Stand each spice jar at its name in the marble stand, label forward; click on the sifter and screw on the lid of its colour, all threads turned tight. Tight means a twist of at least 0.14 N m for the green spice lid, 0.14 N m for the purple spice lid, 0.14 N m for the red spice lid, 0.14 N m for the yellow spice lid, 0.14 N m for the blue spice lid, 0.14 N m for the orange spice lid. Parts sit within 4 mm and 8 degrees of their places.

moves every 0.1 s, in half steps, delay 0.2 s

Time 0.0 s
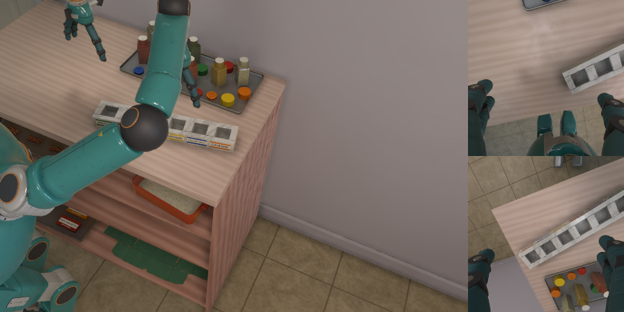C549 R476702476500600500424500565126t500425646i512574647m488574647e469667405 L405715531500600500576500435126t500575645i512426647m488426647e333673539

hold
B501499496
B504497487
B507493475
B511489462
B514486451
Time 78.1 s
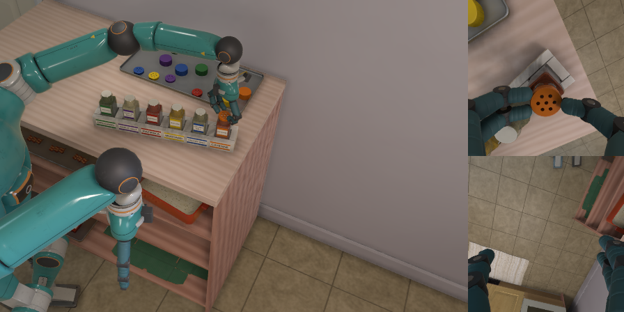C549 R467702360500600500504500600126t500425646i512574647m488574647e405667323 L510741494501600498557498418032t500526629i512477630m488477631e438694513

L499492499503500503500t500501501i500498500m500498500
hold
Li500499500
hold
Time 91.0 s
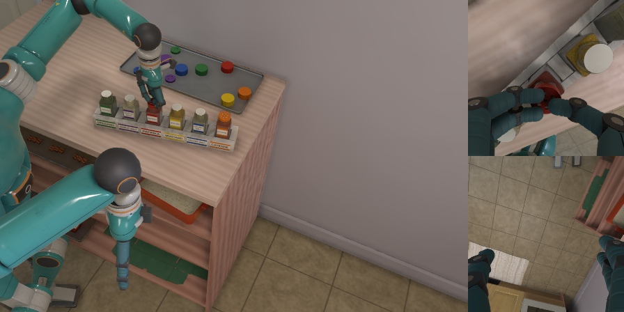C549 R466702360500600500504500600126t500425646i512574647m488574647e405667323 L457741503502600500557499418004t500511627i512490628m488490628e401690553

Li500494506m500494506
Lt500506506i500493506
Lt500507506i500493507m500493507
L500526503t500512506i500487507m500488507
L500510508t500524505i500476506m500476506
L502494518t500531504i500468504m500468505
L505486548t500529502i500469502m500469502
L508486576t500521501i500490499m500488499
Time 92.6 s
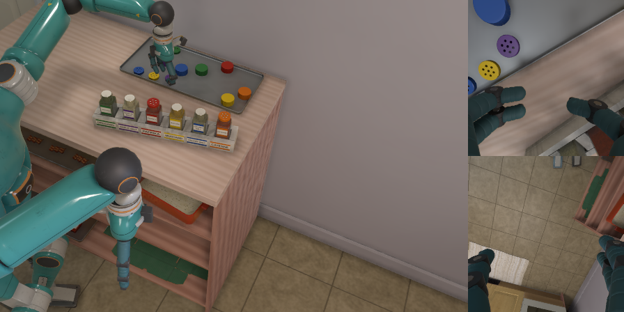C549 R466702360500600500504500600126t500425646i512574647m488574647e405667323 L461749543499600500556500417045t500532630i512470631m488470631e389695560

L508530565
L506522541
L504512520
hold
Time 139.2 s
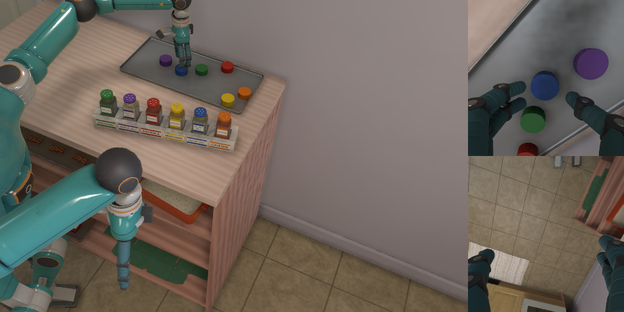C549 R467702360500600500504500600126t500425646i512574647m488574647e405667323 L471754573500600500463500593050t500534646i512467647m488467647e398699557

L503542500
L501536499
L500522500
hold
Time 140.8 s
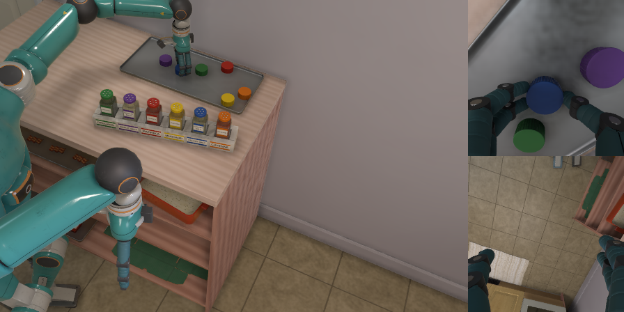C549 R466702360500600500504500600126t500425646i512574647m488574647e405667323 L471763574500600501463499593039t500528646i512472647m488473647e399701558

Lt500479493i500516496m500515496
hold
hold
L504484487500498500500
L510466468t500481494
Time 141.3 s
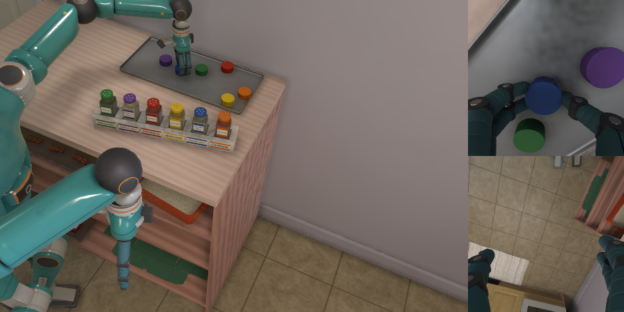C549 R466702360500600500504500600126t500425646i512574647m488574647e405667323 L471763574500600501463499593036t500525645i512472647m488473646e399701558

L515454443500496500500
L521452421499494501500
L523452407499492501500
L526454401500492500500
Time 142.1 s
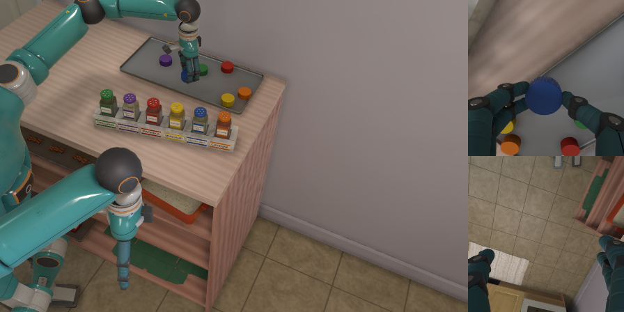C549 R466702360500600500504500600126t500425646i512574647m488574647e405667323 L480745542500600501455499589036t500525645i512472647m488473646e406698553

L528456387499492501500
L528458387500492500500
L528466390500492500500
L527476400499492499500
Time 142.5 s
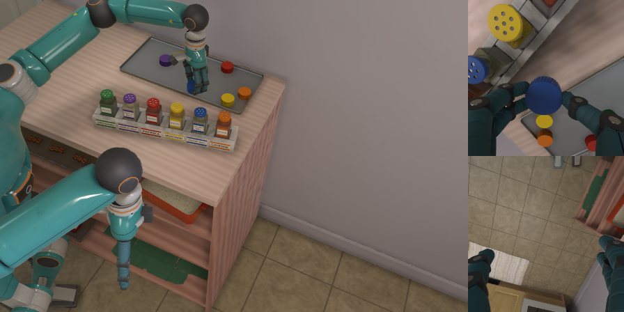C549 R467702360500600500504500600126t500425646i512574647m488574647e406667323 L487735518499600501449499586036t500525645i512472647m488473646e417694543

L520494426499494499500
L512508454
L505510480500498500500
L501504496
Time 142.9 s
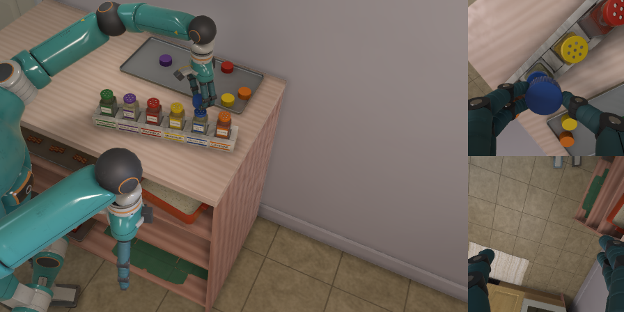C549 R467702360500600500504500600126t500425646i512574647m488574647e406667323 L492731498499600501445499583036t500525645i512472647m488473646e427691531

hold
hold
L500504500499488499500
L499510501497476500500
L499522501499476501500
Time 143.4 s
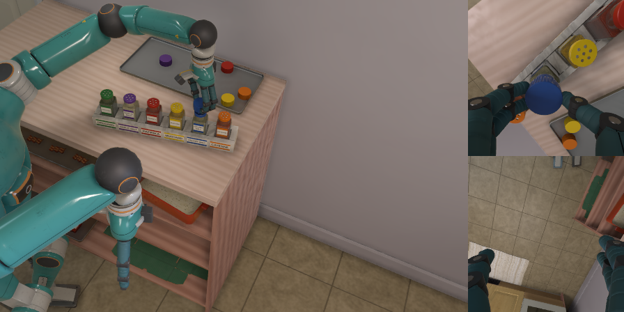C549 R466702360500600500504500600126t500425646i512574647m488574647e405667323 L492732497499600501444499583036t500525645i512472647m488473646e429692530

L500530500500484500500
L500528500
L500520500500498500500
L500510500
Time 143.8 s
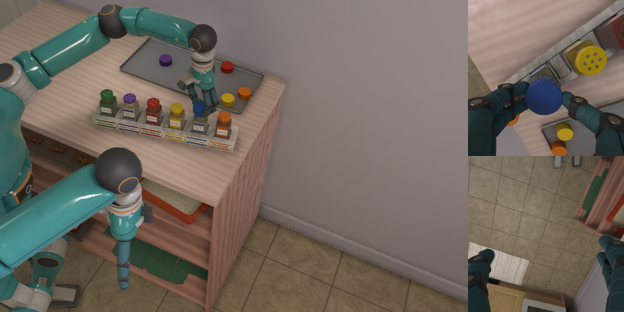C549 R467702360500600500504500600126t500425646i512574647m488574647e405667323 L492736497500600500432500573036t500525645i512472647m488473646e428693531

hold
hold
hold
L501504501500528500500e497494500
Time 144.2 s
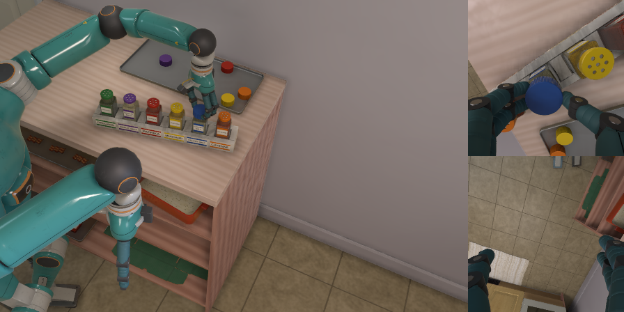C549 R466702360500600500504500600126t500425646i512574647m488574647e405667323 L492739497500600500431500572036t500526645i512472647m488473646e428694532

L501504501500558500500
L501504501501584501500
L503504500501602501500
L503504500500610500500
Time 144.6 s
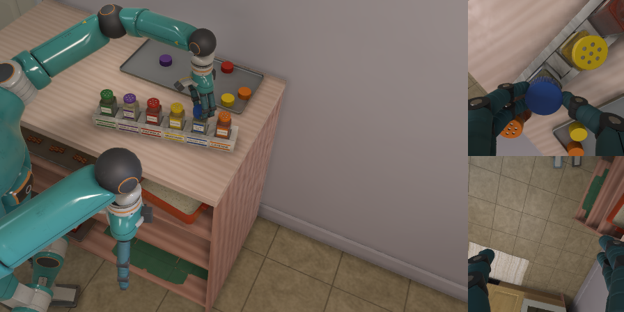C549 R466702360500600500504500600126t500425646i512574647m488574647e406667323 L492739497500600500455500589036t500526645i512472647m488473646e428694532

L501504501500610500500
L501504501500610500500
L503504500500612500500
L501504499503612500500
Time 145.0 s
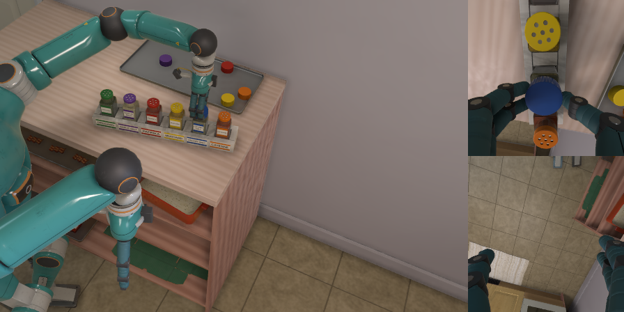C549 R466702360500600500504500600126t500425646i512574647m488574647e405667323 L493739497500600500533500594036t500525645i512472647m488473646e429695532

L500504500503612500500e501502499
L500504500500612500500
L500504500500610500500
L500504500500610500500
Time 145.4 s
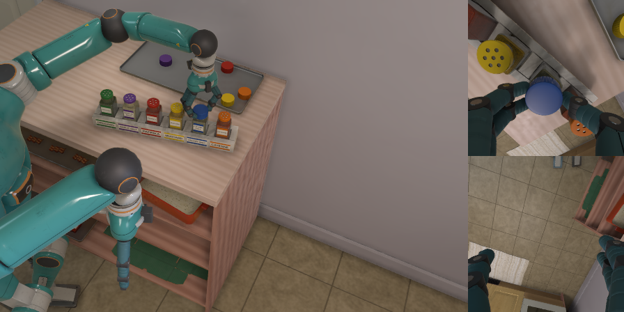C549 R466702360500600500504500600126t500425646i512574647m488574647e405667323 L493739497500600500593500538036t500526645i512472647m488473646e429697531

L500504500500612500500
L500504500501612499500
L500504500501612499500e499498501
L500504500500612500500
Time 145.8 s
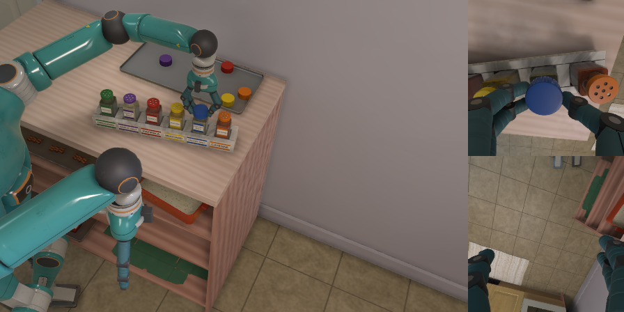C549 R466702360500600500504500600126t500425646i512574647m488574647e406667323 L493739496500600500591500457036t500526645i512472647m488473646e430698531

L500506500500610500500
L500506500500610500500
L500504500500610500500
L500504500500610500500
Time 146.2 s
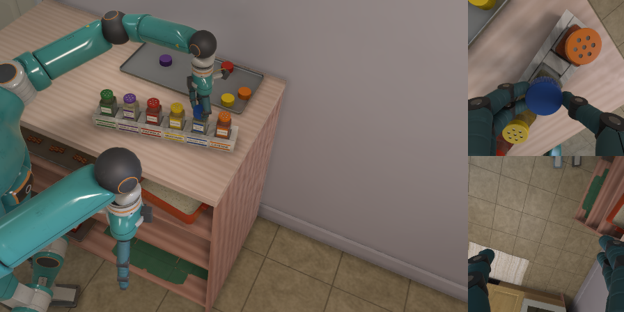C549 R466702360500600500504500600126t500425646i512574647m488574647e405667323 L493739496500600500529500404036t500525645i512472647m488473646e430698532

L499506501500612500500
L499506501500610500500
L501504501500610500500e499502501
L501504501500610500500
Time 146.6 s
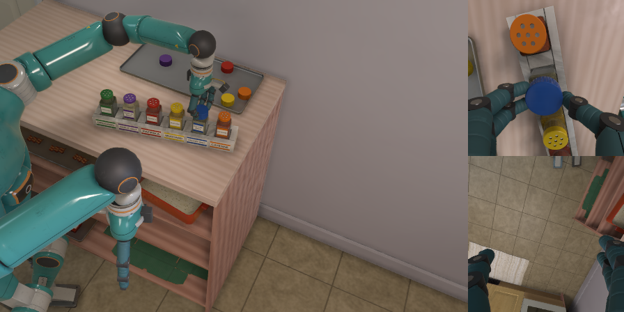C549 R466702360500600500504500600126t500425646i512574647m488574647e405667323 L492739496500600500449500414036t500526645i512472647m488473646e430700532

L501506501500610500500
L500506503500610500500
L501506501500608500500
L501504501500592500500
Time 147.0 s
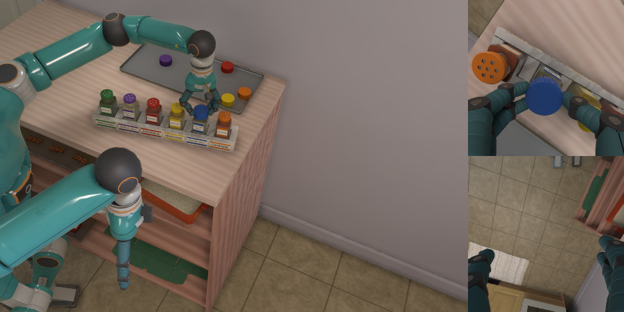C549 R466702360500600500504500600126t500425646i512574647m488574647e405666323 L492740497500600500402500480035t500526645i512472647m488473646e430701532

L501504501501570501500
L500504500501540501500t500482494i500516495m500515496
hold
hold
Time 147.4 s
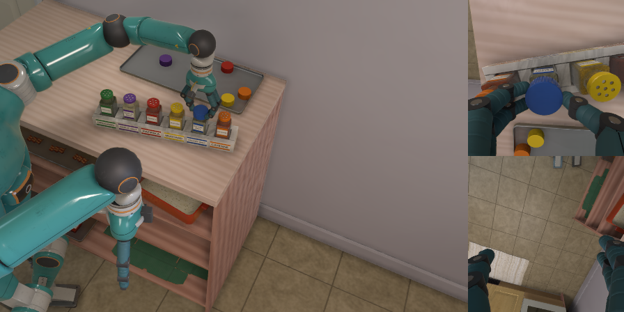C549 R466702360500600500504500600126t500425646i512574647m488574647e405667323 L492740497500600500409500540036t500526645i512473647m488473646e430702532

L501504501500504500500t500486496i500512497m500512497
Lt500495499i500504499m500504499
L501504499500478500500t500501500i500499500m500499500e499494501
L501504499500446500500t500502500i500498500m500498500
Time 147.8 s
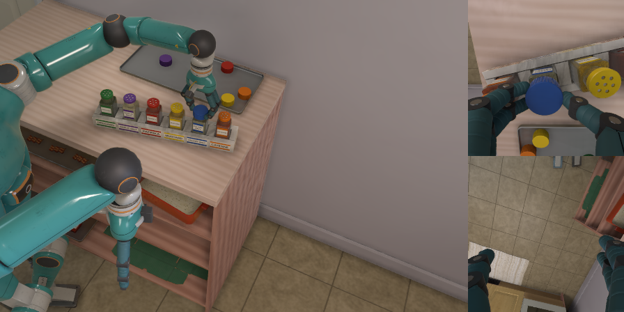C549 R466702360500600500504500600126t500425646i512574647m488574647e405667323 L492740497500600500410500544036t500526645i512473646m488473646e430702533

L501504499499418501500t500503500i500497500m500497500
L500504500499398501500t500504500i500496500m500496500
L500500497500390500500
L500498497500390500500t500503500i500499500m500498500
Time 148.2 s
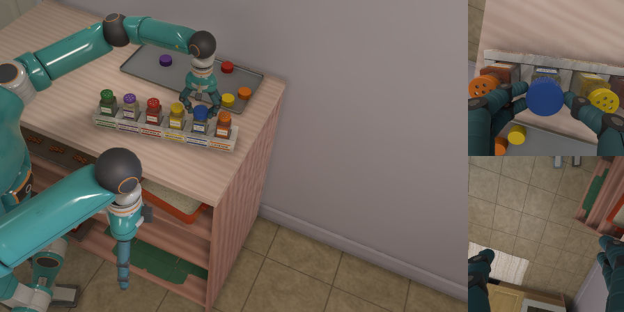C549 R467702360500600500504500600126t500425646i512574647m488574647e405666322 L492740497500600500400500500042t500530646i512470646m488471646e430701532

L501500499500390500500
Re499500501 L501500499500388500500e499490499
L501500499500390500500
L500498500500392500500
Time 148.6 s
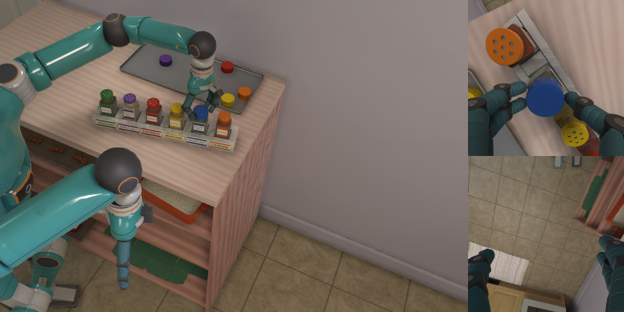C549 R466702360500600500504500600126t500425646i512574647m488574647e405666322 L492740497500600500434500425047t500533646i512468646m488468646e430701532

L501498501500390500500
L503500500500390500500
L503502500500390500500
L500502500500390500500
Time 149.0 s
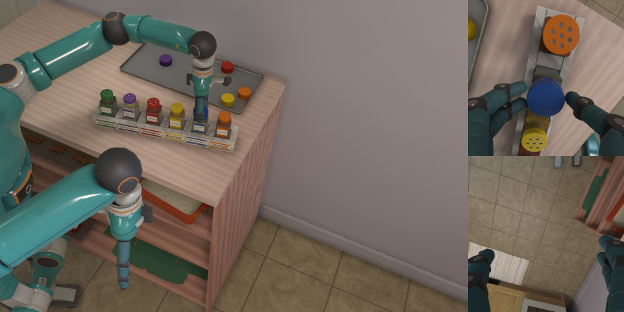C549 R466702360500600500504500600126t500425646i512574647m488574647e405666323 L493740497500600500511500401047t500533646i512468646m488468646e430699532

L500500500500390500500e499492499
L501500501500390500500
L501500501500390500500
L501500501500390500500
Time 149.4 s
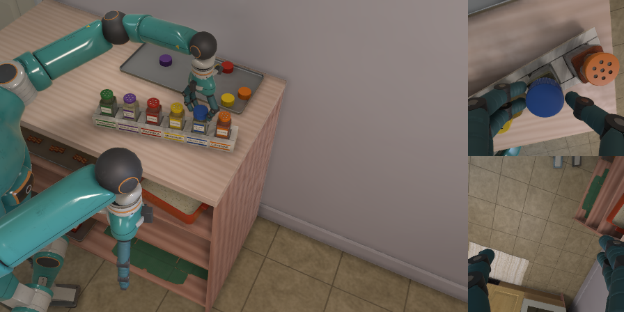C549 R466702360500600500504500600126t500425646i512574647m488574647e405666323 L493740497500600501581500442047t500533646i512468646m488468646e430699532

L500500503500390500500
L499500501500390500500
L499500501500392500500e497490500
L499500501500390500500
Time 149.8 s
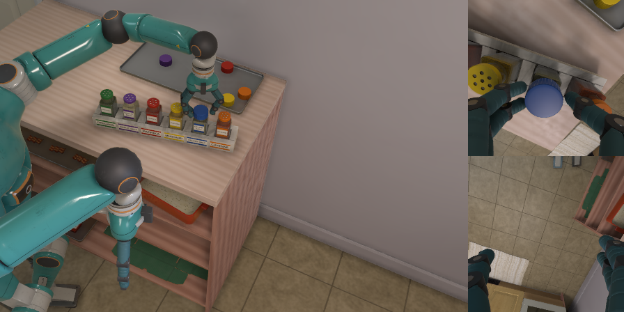C549 R467702360500600500504500600126t500425646i512574647m488574647e405667323 L493740497500600501598500521047t500533646i512468646m488468646e429698532

L499500501500390500500
L500500500500390500500
L500500500500390500500
L499500501500390500500
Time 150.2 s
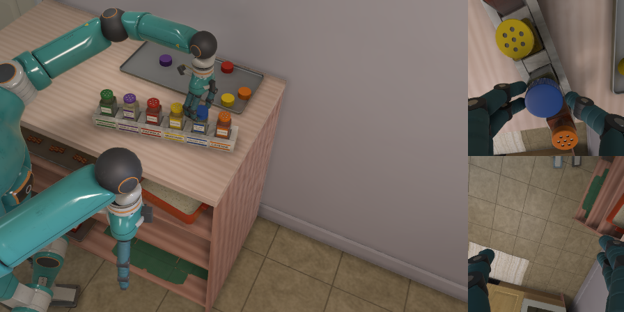C549 R466702360500600500504500600126t500425646i512574647m488574647e405666323 L493740497500600501550500587047t500533646i512468646m488468646e429696532

L497500500500390500500e496492502
L499500499500394500500
L500500500500408500500
L499500501500428500500
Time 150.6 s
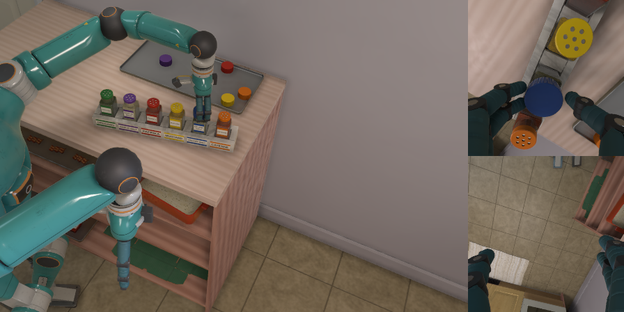C549 R466702360500600500504500600126t500425646i512574647m488574647e405666323 L492740497499600501470499595047t500533646i512468646m488468646e428695532

L499500501499460499500
L500500500
hold
hold
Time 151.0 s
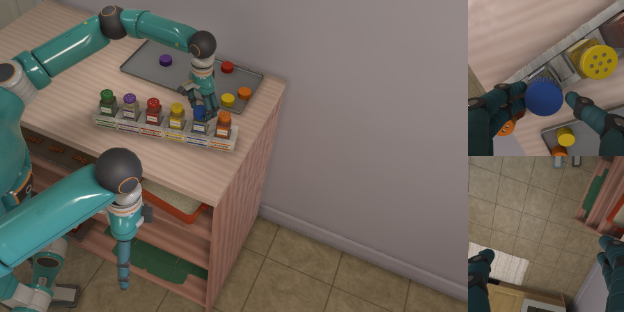C549 R467702360500600500504500600126t500425646i512574647m488574647e405666323 L492740497500600500432500573047t500533646i512468646m488468646e428695532

L500500500500506500500t500495500i500505500m500505500
L500500500500510500500
L500500500500512500500t500495500i500505500
L500500500500512500500t500495500i500499500m500505500
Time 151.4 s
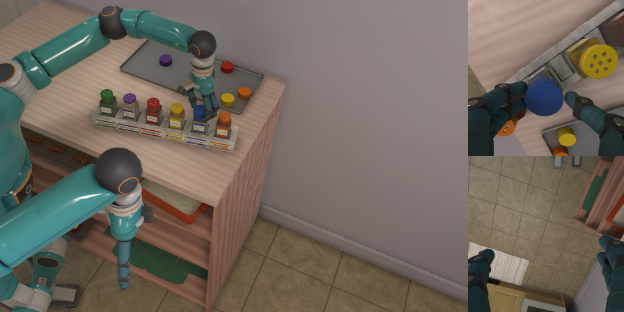C549 R467702360500600500504500600126t500425646i512574647m488574647e405666323 L492740497500600500434500575043t500531646i512470646m488470646e428695532

L500500500500516500500t500499500i500501500m500500501
L501500501500522500500t500493498i500506499m500505499
L503502500501534501500t500486495i500512497m500511497
L501502499501548501500
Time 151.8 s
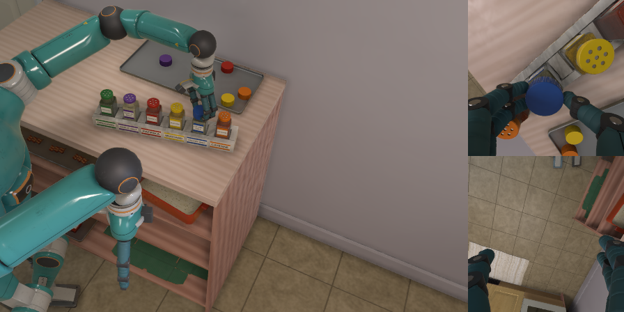C549 R466702360500600500504500600126t500425646i512574647m488574647e405666323 L492740497500600500443500582039t500528646i512471647m488472647e428695532

L501500499500566500500t500486496m500511497e503498497
L501500499500578500500
L501500499500584500500
L501500499500586500500
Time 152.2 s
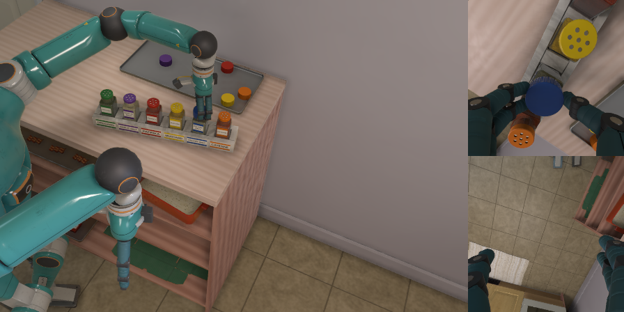C549 R467702360500600500504500600126t500425646i512574647m488574647e405666323 L493740497499600500482500598036t500527645i512473646m488474646e429695532

L501500496500586500500
L501500496500584500500
L500500497500576500500
L500500497500566500500
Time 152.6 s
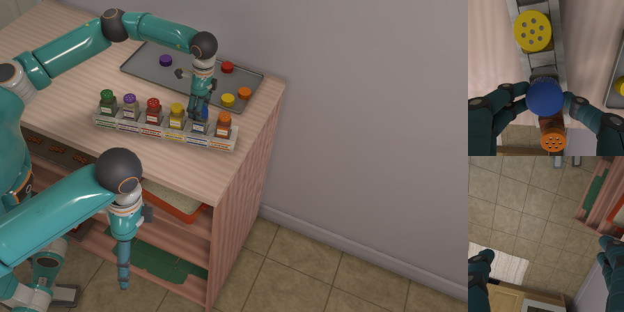C549 R467702360500600500504500600126t500425646i512574647m488574647e405666323 L493740497499600500544500590036t500527645i512473646m488474646e429696531

L500500497500560500500
L500500497500558500500e497496500
L500500497500560500500
L500500497500560500500t500485496i500511498m500512497
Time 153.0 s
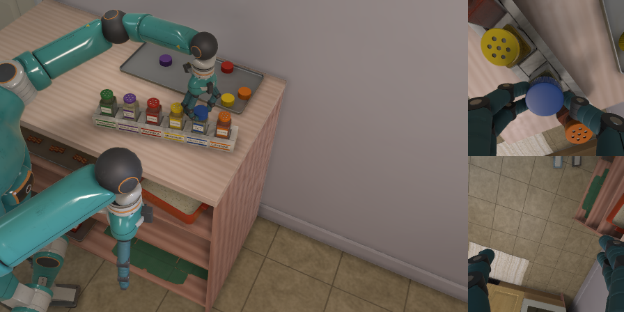C549 R467702360500600500504500600126t500425646i512574647m488574647e405666323 L493741496499600501582500557036t500527645i512473646m488474646e430697531

L500500497500558500500i500512498
L499500499500560500500t500484495i500512497
L499500499500560500500
L499500499500560500500
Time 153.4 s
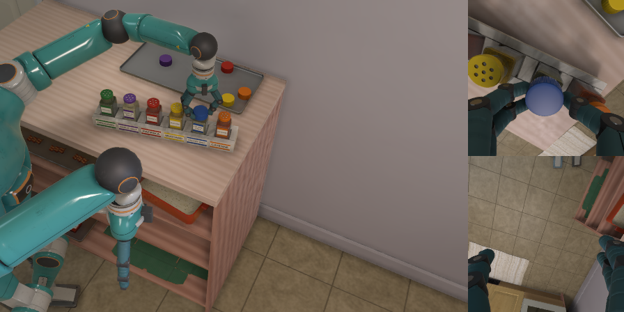C549 R466702360500600500504500600126t500425646i512574647m488574647e405666323 L493740496499600501599500516036t500527645i512473646m488474646e430697531

L499500499500560500500
L499500499500558500500
L499500499500558500500
L499500499500560500500t500483495i500513497m500513497
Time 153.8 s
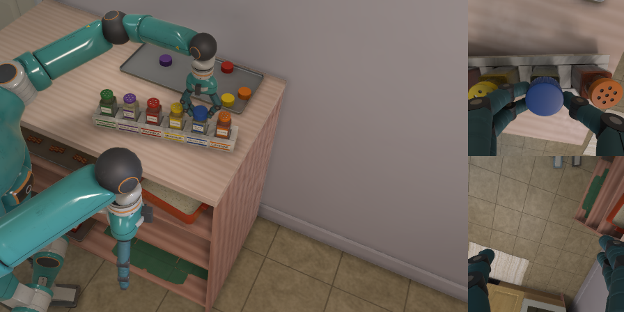C549 R467702360500600500504500600126t500425646i512574647m488574647e405666323 L493741496499600501595501470036t500527645i512473646m488474646e430698531

L499500499499560499500
L497500500499560499500t500482494m500514496
L497500500500560500500t500480493i500515496m500515495
L499500499500556500500e501496499
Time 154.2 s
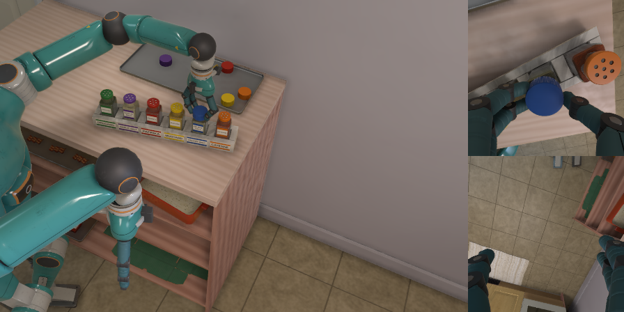C549 R467702360500600500504500600126t500425646i512574647m488574647e405666323 L492741496500600501573500432036t500527645i512473646m488474646e430699532

L499500499499544501500m500515496
L499500499500530500500
L500500500501490499500
hold
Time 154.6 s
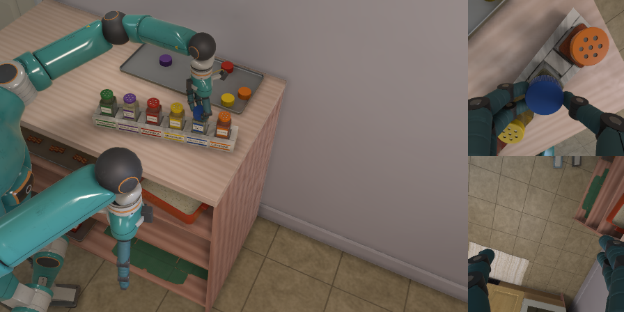C549 R467702360500600500504500600126t500425646i512574647m488574647e405666323 L492741496500600500544501410035t500526645i512472646m488475646e429699532

hold
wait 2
L500498500t500489497i500510498m500508498
Lt500498500i500502500m500501500
Lt500501500i500499500m500499500
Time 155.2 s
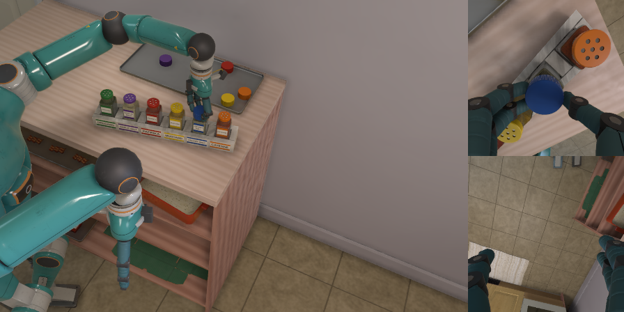C549 R467702360500600500504500600126t500425646i512574647m488574647e405666323 L492741496500600501550501413036t500526645i512472647m488475646e429699532

L500498500t500502500i500498500m500498500
L500496500t500503500i500496500m500497500
L500492500t500506500i500494500m500494500
L500478500i500496500m500494500
L500462508i500499500
L500458538t500502500
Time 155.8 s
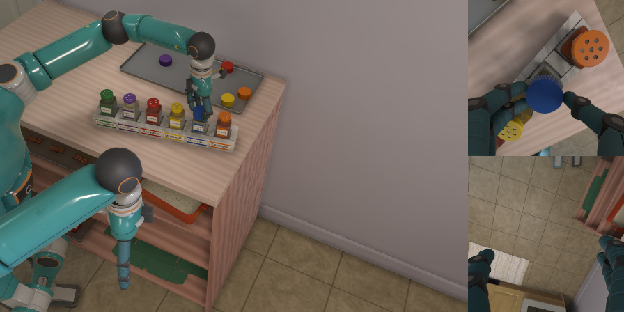C549 R467702360500600500504500600126t500425646i512574647m488574647e405666323 L492740496500600501550501413044t500530646i512468647m488471647e429699532

L498466572
L498490596
L497516612499500501500
L497534618
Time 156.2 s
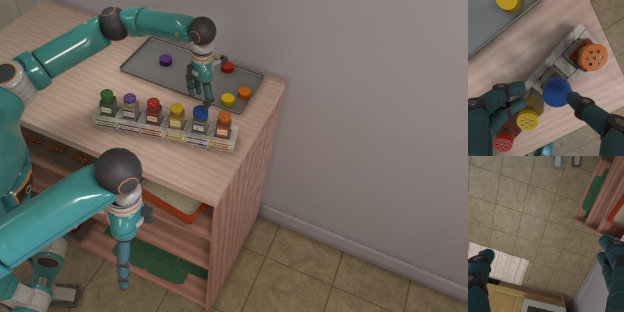C549 R467702360500600500504500600126t500425646i512574647m488574647e405666323 L492732504500600501550501413051t500534646i512466647m488467647e427696534

L497540620
L497542620
L497542618
L499544619
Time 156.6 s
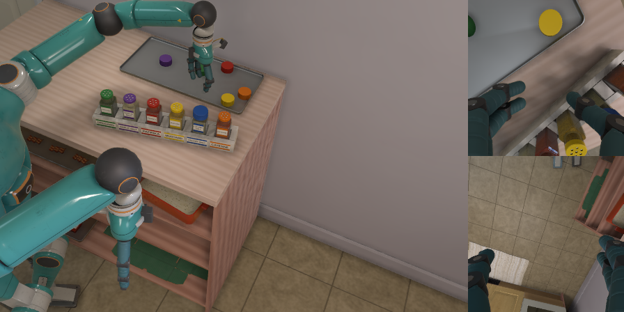C549 R467702360500600500504500600126t500425646i512574647m488574647e405666323 L491738529499600500550500413051t500534646i512466647m488467647e420699542

L499542619
L497540615
L497538606
L499528581
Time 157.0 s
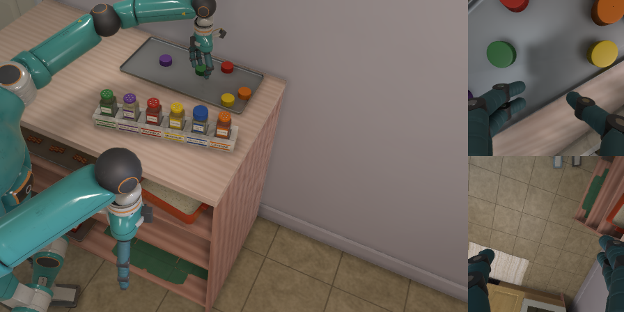C549 R466702360500600500504500600126t500425646i512574647m488574647e405666323 L490747556499600499550500413051t500534646i512466647m488467647e418703546

L501518552
L501508525
hold
hold
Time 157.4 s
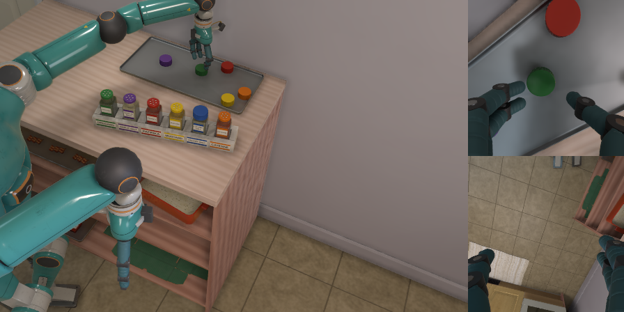C549 R467702360500600500504500600126t500425646i512574647m488574647e405666323 L489754574499600499550499413051t500534646i512466647m488467647e423706542

hold
L501518499
L501538499
L500544500
